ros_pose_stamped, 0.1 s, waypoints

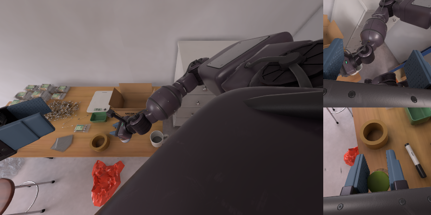R 579 -36 216, 64 52 -57, 64 -77 1, 29. L 524 44 532, -1 -98 -20, -93 -7 36, 94. Camera 275 -50 718, 39 -40 -83, -71 -71 0
right_pose: {position: {x: 0.5795, y: -0.0365, z: 0.2161}, orientation: {x: -0.833, y: -0.300, z: -0.438, w: 0.154}}
right_gripper: {position: 0.0290}
left_pose: {position: {x: 0.5243, y: 0.0441, z: 0.5318}, orientation: {x: 0.640, y: -0.439, z: 0.354, w: 0.522}}
left_gripper: {position: 0.0940}

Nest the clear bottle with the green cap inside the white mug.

right_pose: {position: {x: 0.5057, y: -0.1172, z: 0.2483}, orientation: {x: -0.814, y: -0.350, z: -0.428, w: 0.178}}
right_gripper: {position: 0.0260}
left_pose: {position: {x: 0.5244, y: 0.0441, z: 0.5319}, orientation: {x: 0.640, y: -0.439, z: 0.354, w: 0.522}}
